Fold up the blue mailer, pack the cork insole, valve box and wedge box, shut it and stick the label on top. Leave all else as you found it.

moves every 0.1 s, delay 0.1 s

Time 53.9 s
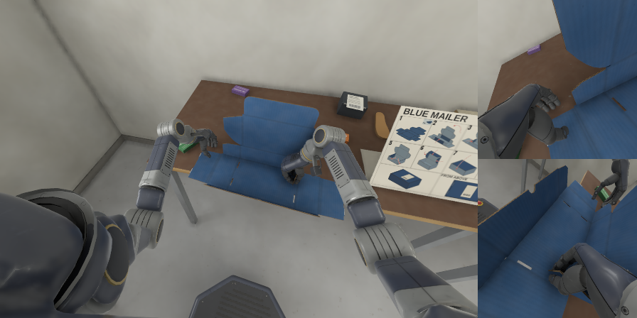C552 R552660351526596489409529530000t519538624i520551624m506549625r488544619l474548609e576611278 L471658389525596492470500405046t515483624i521422625m504423626r488422622l472420609e438625294

hold
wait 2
L502501501
L502502502
hold
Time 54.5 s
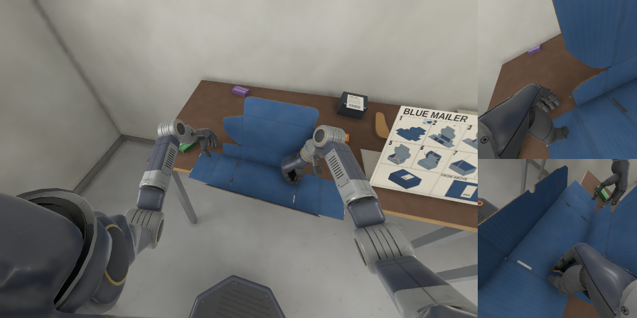C552 R552660351527596489409529530000t519538624i520551624m506549625r488544619l474548609e576611278 L471658389525597493470501405046t515483624i521422625m504423626r488422622l472420609e439625294

hold
hold
L515501496
L528501490
L529501483
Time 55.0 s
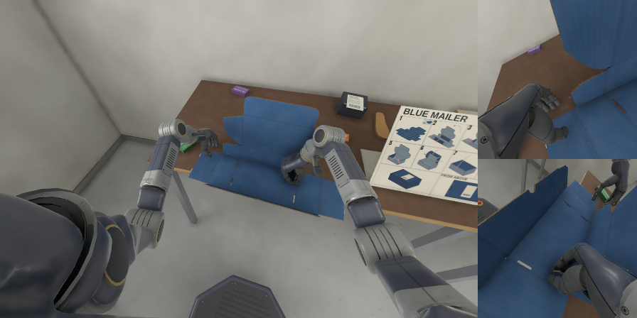C552 R552660351527596489409529530000t519538624i520551624m506549625r488544619l474548609e576611278 L476659388525597493470501405046t515483624i521422625m504423626r488422622l472420609e441626293

L521500478501500501500
L512501472502500501500
L507501468503500501500
L510501467504500502500i500501500
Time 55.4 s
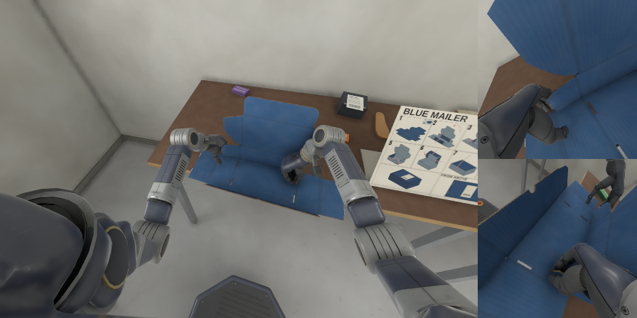C552 R552660351527596489409529530000t519538624i520551624m506549625r488544619l474548609e576611278 L483658377524597495470503405046t515483624i521421625m504423626r488422622l472420609e444631281

L516502468506501502500i501502500
L523502474507501502500
L528501480508500502500i501502500
L533501489509500502500i500503500
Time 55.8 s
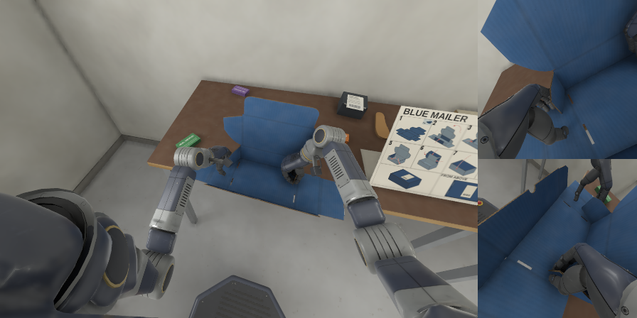C552 R552660351527596489409529530000t519538624i520551624m506549625r488544619l474548609e576611278 L490659365521598505470512405046t515483624i521422625m504423626r488422622l472420609e449634266

L535500497510501502500
L535500506510503502500
L528500511509504502500
L504500505502501500500i501499500
